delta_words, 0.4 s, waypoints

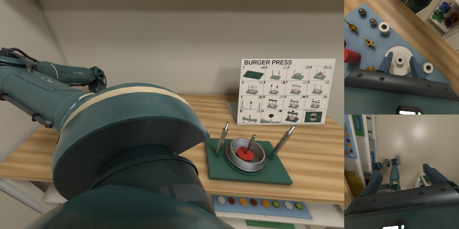R 350 220 -269, 0 100 0, 30 0 -95, 110. L -257 415 433, 27 80 -54, -90 0 -44, 46. Base. Head 72 39. Camera 483, 0 64 77, 100 0 0

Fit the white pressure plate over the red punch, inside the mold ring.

R right 0 L down 35 away 1 tipaway 0 B500500500
